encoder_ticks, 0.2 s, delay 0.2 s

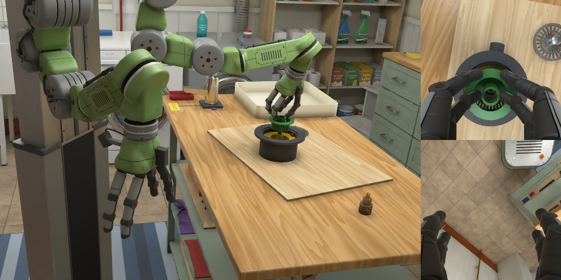R joints 25 -41 96 63 106 163 -9, 392 -362 219, 0 0 -100, 0 100 0, 126, tips 18 -74 147, 18 74 147, -18 74 147, -18 -74 147. L joints 36 -10 78 35 107 142 -37, 374 481 156, -30 17 -94, 50 86 -1, 24, tips 18 20 147, 18 -20 147, -18 -21 147, -18 21 147. Torso joints 828. Base. Camera 839 -1022 696, -40 83 -39, 89 45 5
2337,1585,3143,2764,3253,3904,1944,126,18,-74,147,18,74,147,-18,74,147,-18,-74,147,2458,1929,2932,2443,3261,3660,1631,24,18,20,147,18,-20,147,-18,-21,147,-18,21,147,828,0,0,2048

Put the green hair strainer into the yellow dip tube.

2337,1585,3143,2764,3253,3904,1943,126,18,-74,147,18,74,147,-18,74,147,-18,-74,147,2458,1940,2847,2467,3332,3570,1713,24,18,20,147,18,-20,147,-18,-14,144,-18,13,145,828,0,0,2048
